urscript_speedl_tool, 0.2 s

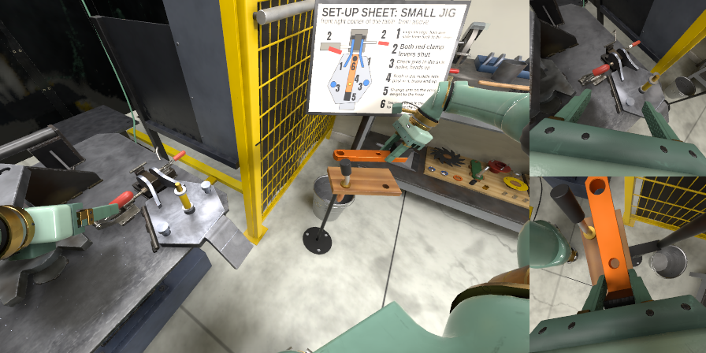R 408 430 521, -35 94 2, 5 0 100, 38. L -345 323 218, -9 71 70, 99 0 12, 90. Base. Head -24 46. Camera 558, 0 72 70, 100 0 0

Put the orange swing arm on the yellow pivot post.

speedl(in_tool([0.134, -0.030, -0.065, -0.07, 0.03, 0.06]), a=5) # right
rq_move(254) # right
speedl(in_tool([0.000, 0.000, 0.000, 0.00, 0.00, 0.00]), a=5) # left
rq_move(46) # left
set_base([0.000, 0.000, 0.00])
set_head([0.00, 0.00])
